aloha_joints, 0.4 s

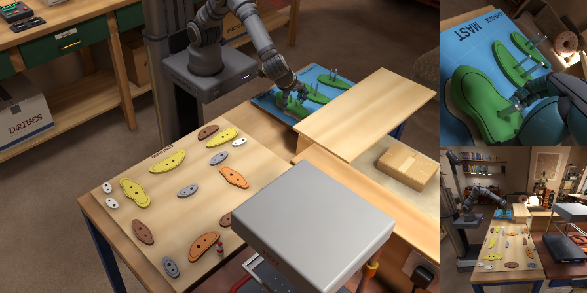R joints 5 31 -9 87 43 73 -115, 499 15 52, 0 0 -100, 9 100 0, 53, tips 13 6 104, 18 72 105, 4 72 105. Torso joints 481. Base. Camera 1191 -889 916, -56 47 -69, 66 75 -2
[0.084, 0.546, -0.159, 1.526, 0.755, 1.282, -2.009, 0.66, 0.013, 0.006, 0.104, 0.018, 0.072, 0.105, 0.004, 0.072, 0.105, 0.481, 0.000, 0.000, 0.000]

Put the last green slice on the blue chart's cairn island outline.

[0.090, 0.576, -0.150, 1.550, 0.768, 1.240, -2.046, 0.48, 0.014, 0.028, 0.102, 0.018, 0.059, 0.104, 0.003, 0.063, 0.104, 0.481, 0.000, 0.000, 0.000]
